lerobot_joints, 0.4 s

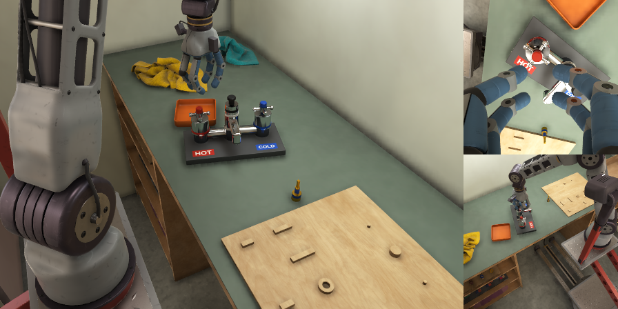R joints -41 20 105 0 55 22, 670 338 205, -1 0 -100, 94 34 -1, 28, tips 18 -22 147, 18 21 147, -18 21 147, -18 -21 147. Torso joints 393. Base. Camera 348 -484 690, 34 69 -64, 90 -44 -1
{"j1.pos": -41.4, "j2.pos": 19.6, "j3.pos": 105.3, "j4.pos": 0.3, "j5.pos": 55.4, "j6.pos": 21.6, "grip.pos": 22, "thumb_x.pos": 18.4, "thumb_y.pos": -22.2, "thumb_z.pos": 146.7, "index_x.pos": 18.4, "index_y.pos": 21.4, "index_z.pos": 146.5, "middle_x.pos": -18.4, "middle_y.pos": 21.4, "middle_z.pos": 146.5, "ring_x.pos": -18.4, "ring_y.pos": -21.3, "ring_z.pos": 146.5, "t1.pos": 392.6, "forward.pos": 0.0, "left.pos": 0.0, "turn_left.pos": 0.0}

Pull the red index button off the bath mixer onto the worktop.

{"j1.pos": -41.5, "j2.pos": 21.8, "j3.pos": 109.2, "j4.pos": 0.3, "j5.pos": 49.3, "j6.pos": 21.6, "grip.pos": 22, "thumb_x.pos": 18.4, "thumb_y.pos": -21.8, "thumb_z.pos": 146.5, "index_x.pos": 18.4, "index_y.pos": 21.7, "index_z.pos": 146.6, "middle_x.pos": -18.4, "middle_y.pos": 21.7, "middle_z.pos": 146.6, "ring_x.pos": -18.4, "ring_y.pos": -21.2, "ring_z.pos": 146.5, "t1.pos": 392.6, "forward.pos": 0.1, "left.pos": 0.1, "turn_left.pos": 0.0}
